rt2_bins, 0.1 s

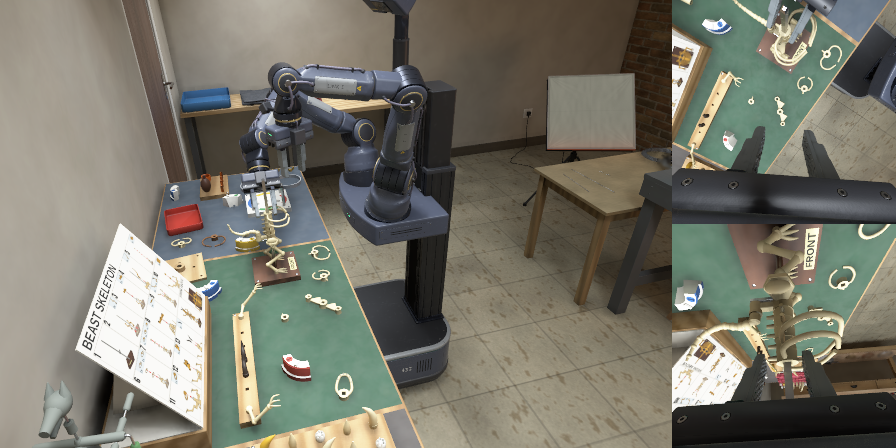R 477 250 215, 0 68 -73, -100 0 0, 40. L 399 371 392, 0 1 -100, -89 -45 -1, 42. Base. Camera 522 1422 849, -18 -84 -51, -97 24 -5

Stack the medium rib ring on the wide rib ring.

0 128 127 129 128 128 128 148 127 127 126 128 129 132 157 128 128 128
